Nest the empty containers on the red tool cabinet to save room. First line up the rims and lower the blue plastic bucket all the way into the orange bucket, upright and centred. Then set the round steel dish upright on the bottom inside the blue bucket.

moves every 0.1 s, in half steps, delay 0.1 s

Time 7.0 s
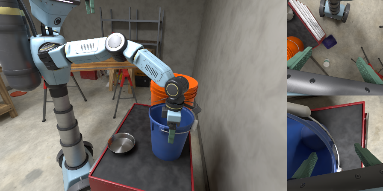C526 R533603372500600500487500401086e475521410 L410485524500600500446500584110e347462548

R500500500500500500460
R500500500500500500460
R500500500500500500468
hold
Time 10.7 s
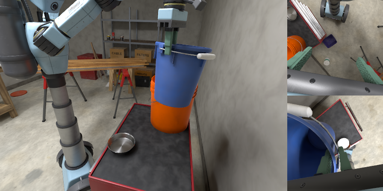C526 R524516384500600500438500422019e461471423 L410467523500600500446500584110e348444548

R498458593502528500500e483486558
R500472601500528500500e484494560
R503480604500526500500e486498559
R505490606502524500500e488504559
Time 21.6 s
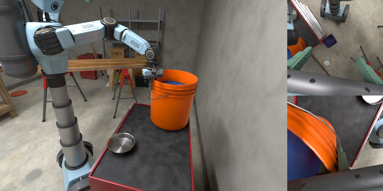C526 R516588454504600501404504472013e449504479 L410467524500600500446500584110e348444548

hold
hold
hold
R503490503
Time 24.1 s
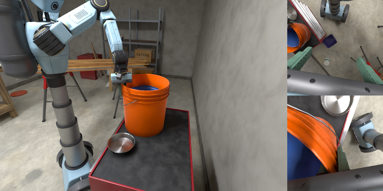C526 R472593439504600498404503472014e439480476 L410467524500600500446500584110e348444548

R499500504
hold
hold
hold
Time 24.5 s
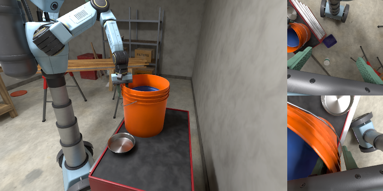C526 R473593440504600499404504471034e439481476 L410467524500600500446500584110e348444548

hold
hold
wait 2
R498502499
hold
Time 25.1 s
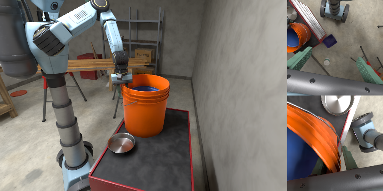C526 R473593440505600499404504471034e439480476 L410467524500600500446500584110e348444548

hold
hold
R500470500e482476494
R500436500e467444481
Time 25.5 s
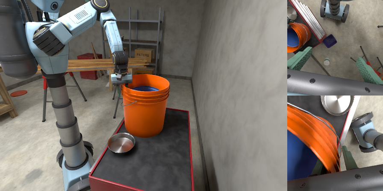C526 R472593440504600499404504471034e440481476 L410467524500600500446500584110e348444548

R500406500e451418469
R499394496500504500500e441414461
R497410472498526500500e451440469
R495438448496550501532e476470479
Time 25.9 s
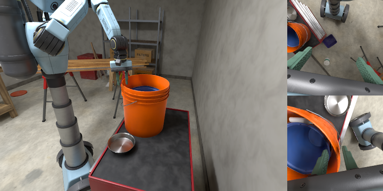C526 R472572439505600498403504475034e429465470 L410467524500600500446500584110e348444548

R495468429496568501500e507492488
R493492421497576503500e531510492
R493504419497578503500
R493508423495578503500
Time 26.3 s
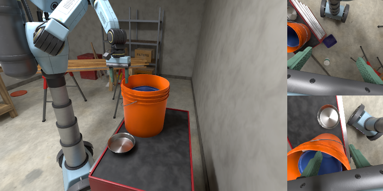C526 R471567423501600494403503526066e429462466 L410467524500600500446500584110e348444548

R493512428495578503500
R493516430497578503500e559528479
R496522435497578503500e561530471
R495528439497578503500e563538470
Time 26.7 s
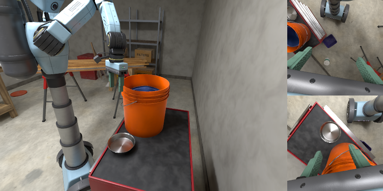C526 R469569407495600493435502576066e441468463 L410467524500600500446500584110e348444548

R495536446497578505500e564544468
R499542453499578504500
R500554459501578504500
R502564465501578504500
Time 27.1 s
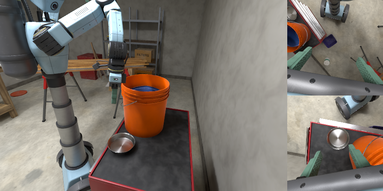C526 R469578396488599497489501599066e455477456 L410467524500600500446500584110e348444548

R502576475501578504500e553562454
R505588486500578502500e546564454
R508604498500576502500e543574457
R511618510502572501500e538582456
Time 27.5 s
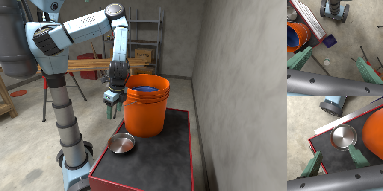C526 R470596391486599506547501589066e467492445 L410467524500600500446500584110e348445548

R513624518502568501500
R514624521502564501500
R514616523502558500500
R514604521502552500500e505588486
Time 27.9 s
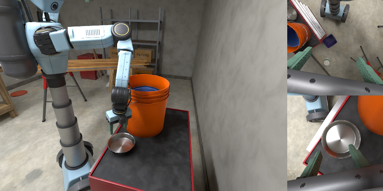C526 R472623395489598515584501555066e474511437 L410467523500600500446500584110e348444548

R510582516502542500500e499580496
R507560513502530500500e495558505
R506530507501516498500e497530503
R500510502e499510502
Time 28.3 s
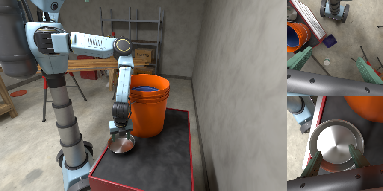C526 R474640399493598519596501529066e475527435 L410467524500600500446500584110e348444548

hold
hold
R501516498e494524510
R503534497e489544515
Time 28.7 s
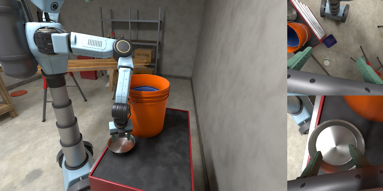C526 R475640399495598519596500528066e474529436 L410467524500600500446500584110e348445548

R501536498e491544504
R502528500e494528499
R502522500e494524501
R500520500500500500540e493524504
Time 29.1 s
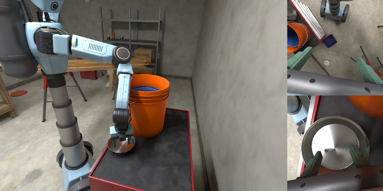C526 R475648398494598519596500529066e473537437 L410467524500600500446500584110e348444548

Re496514501
R500502500
hold
hold
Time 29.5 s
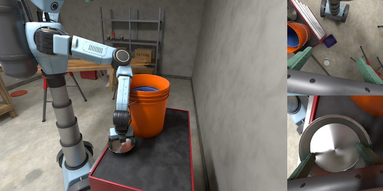C526 R475650398494598519596500529104e472540437 L410467524500600500446500584110e348444548

hold
R500498500500500500506
R500490500
R500480500
R500476500
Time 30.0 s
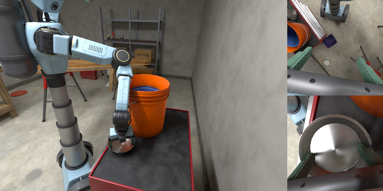C526 R475649398494598519596500529106e472540437 L410467523500600500446500584110e348444548

R500476500
hold
hold
R500498500
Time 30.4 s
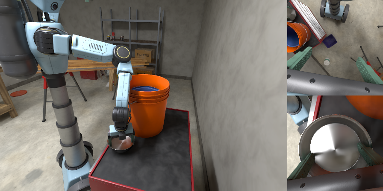C526 R475645398494598519596500529106e472536438 L410467524500600500446500584110e348444548

hold
R500494500500498500500
R497480497500484500500
R494460493500464500500
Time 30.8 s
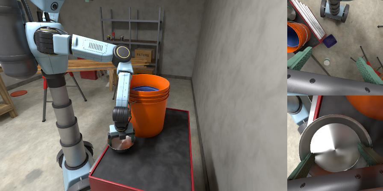C526 R475644398494598519595500531106e472536438 L410467523500600500446500584110e348444548

R492442492500446500500
R491428488500434500500
R490420486500428500500
R490418484500426502500
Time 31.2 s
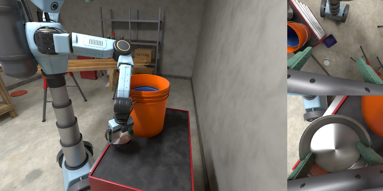C526 R473631396487598515574500568106e472530443 L410467524500600500446500584110e348444548

R492416483500424502500
R492416483500422500500
R492416485500422500500
R492418485500424502500
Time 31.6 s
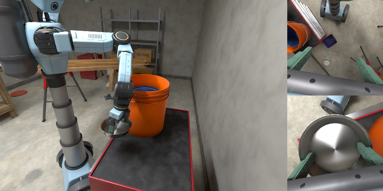C526 R471613392481598505524500597106e470521451 L410467523500600500446500584110e348444548

R494420485500424502500
R495424487500424500500
R498428490498424500500
R501434496498422500500e475452531
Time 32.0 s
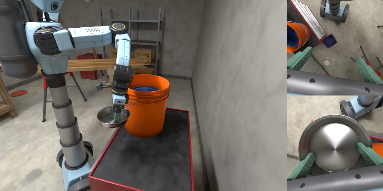C526 R470595389482598494467500594106e467511458 L410467523500600500446500584110e348444548

R504438501500422502500e475450525
R507444504500424502500e473452523
R508450506500424500500
R509454510500424500500
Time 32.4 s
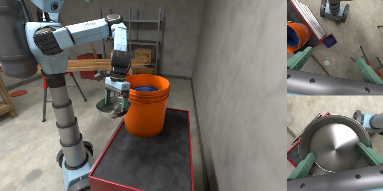C526 R471583389488598484420500560106e461501464 L410467524500600500446500584110e348444548

R514456513500424502500
R515460519500422502500
R515464521500422500500
R516468523500424500500e467454510
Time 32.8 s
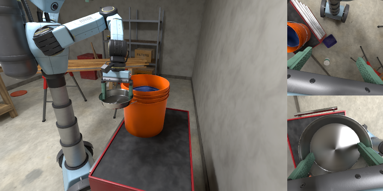C526 R474574393499598481400500505106e454492468 L410467524500600500446500584110e348445548

R519470526500424500500e469456508
R519474528500422500500e470460505
R520478532498422500500e470462503
R521480534500424500500
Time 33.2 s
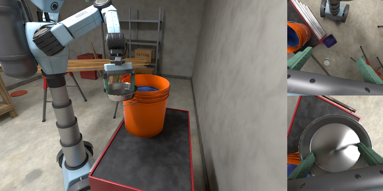C526 R478568398510598483414500449106e448483470 L410467524500600500446500584110e348444548

R521480536500424500500
R522482538500424502500
R522486540500422500500
R522488540500422500500e485470487
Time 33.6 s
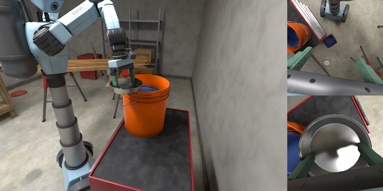C526 R483564406518598491456500410106e442476469 L410467524500600500446500584110e348444548

R523490542500424500500e488472486
R521492544500424500500e491478488
R522494546500424500500e495482487
R524496548500424500500e499486486
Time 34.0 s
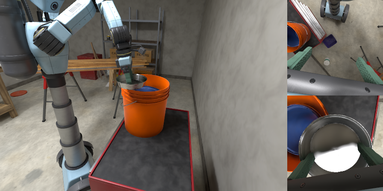C526 R488562416520598502513500401106e440470467 L410467523500600500446500584110e348444548

R524496548500424500500
R522498548500422500500
R522498548502422500500
R522498546500424500500
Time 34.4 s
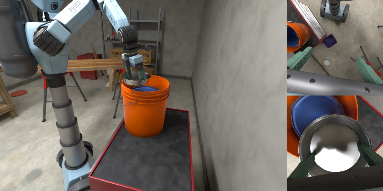C526 R493562426515598513566500425106e440468464 L410467524500600500446500584110e348444548

R522498546500424500500
R522498546500424500500
R522498546502424500500
R522498546502424500500
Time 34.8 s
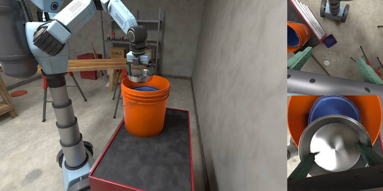C526 R498562437505598519597500474106e442468462 L410467524500600500446500584110e348444548

R521498544500424500500
R521500544500426500500
R521500542500428500500
R517500537500434500500
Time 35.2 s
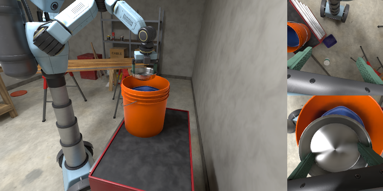C526 R503562448492598518592500538106e447471460 L410467524500600500446500584110e348444548

R513510530502448500500
R509518520502464500500
R504512509500482500500
hold
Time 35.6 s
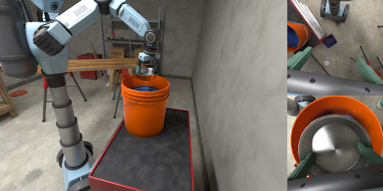C526 R505565452487598515578500563106e449473460 L410467524500600500446500584110e348444548

R500498500
hold
R500504500
R502528500
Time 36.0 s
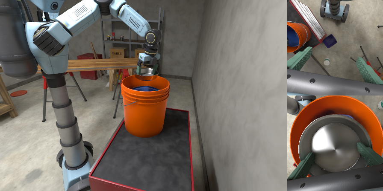C526 R505565452487598515578500563106e450474460 L410467524500600500446500584110e348444548

R502556500
R500580500
R500596498e530560511
R500604498e528576522
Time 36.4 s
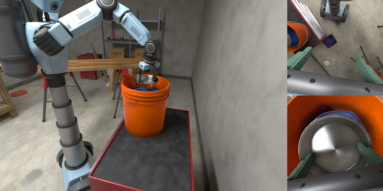C526 R505579452487598515578500563106e454480460 L410467524500600500446500584110e348444548

R500604500e526582520
R500604500e523586517
R500604498e515596521
R500598498e509594518
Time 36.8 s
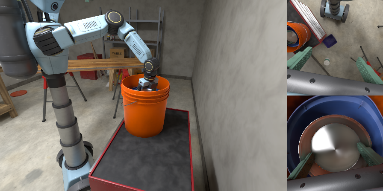C526 R505603452487598515578500563106e460498464 L410467524500600500446500584110e348445548

R498592500e505588511
R500586500e503582505
R500582498e497582503
R500580498e490586502
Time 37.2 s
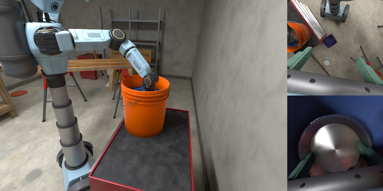C526 R505624452487598515578500563106e461518467 L410467524500600500446500584110e348445548

R500578500e492582494
R500570500e495570487
R502556500500500498500e491556490
R500540500
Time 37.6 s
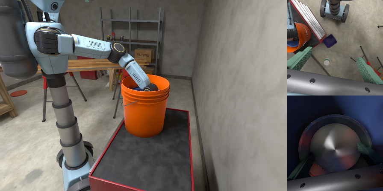C526 R505640452487598515578500563106e460536465 L410467524500600500446500584110e348444548

R500528500
R500524500
R500522500e496524493
R500514498e495518497
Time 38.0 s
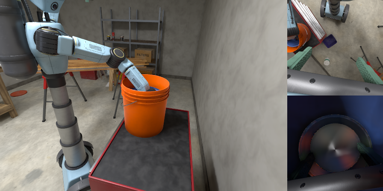C526 R505647452488598515578500563106e459543463 L410467524500600500446500584110e348444548

hold
hold
hold
R498504500500500500490
R498504500500500500490
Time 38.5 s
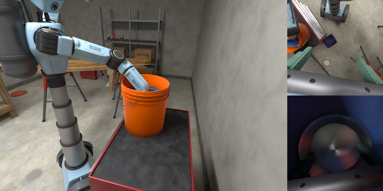C526 R506648452488598515578500563106e459545463 L410467524500600500446500584110e348445548

R498504499500500500490
R500502498500500502494
hold
hold
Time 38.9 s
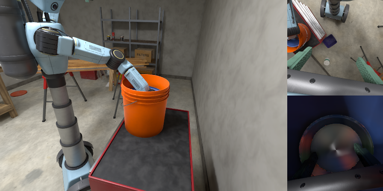C526 R505648452487598515578500563090e459546462 L410467524500600500446500584110e348445548

R500486500
R500456500
R500422502
R500398502
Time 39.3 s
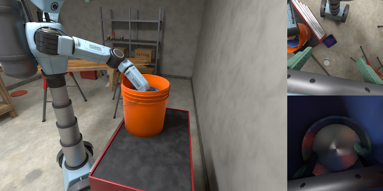C526 R505644452487598516578500563090e459542464 L410467523500600500446500584110e348445548

R500382500
R500374500
R498372500
R500372500
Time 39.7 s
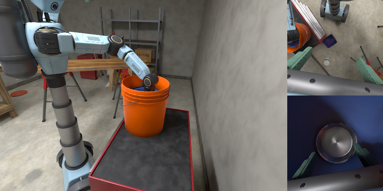C526 R505619452488598516578500563090e457525472 L410467524500600500446500584110e348445548

R500372502
R500372502
R500384500500510500500
R500410500498530500500
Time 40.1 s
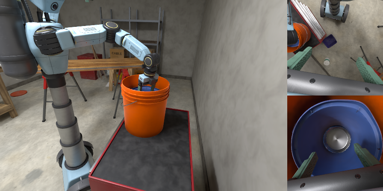C526 R505591452488598516578500563090e452508477 L410467524500600500446500584110e348445548

R502438501496550501500
R502460500496566499500e482474509
R500470500496576499500e481464505
R498476499496578501500e481448497
